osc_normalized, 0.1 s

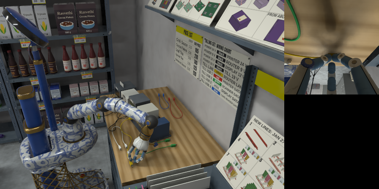R 315 -497 883, -40 5 -92, -56 -81 20, 7, tips 0 -8 147, 8 5 147, -15 9 147. Base. Camera -40 -1381 1790, 37 80 -46, 90 -43 -2

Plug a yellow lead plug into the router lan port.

[-0.016, -0.001, -0.006, 0.000, 0.000, 0.000, 0.91, 0.000, 0.000, 0.000, 0.000, 0.000, 0.000, 0.000, 0.000, 0.000, 0.000, 0.000, 0.000]
